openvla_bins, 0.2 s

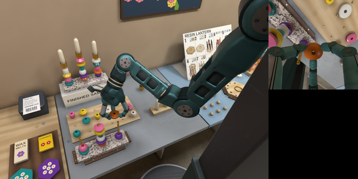R -86 103 742, -3 73 69, 71 -47 53, 37, tips 0 -27 151, 24 14 151, -23 13 152. Base. Camera 730, 3 -73 -68

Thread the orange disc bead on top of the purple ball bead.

135 120 100 129 122 125 38 128 128 128 128 128 128 128 128 128 128 128 128
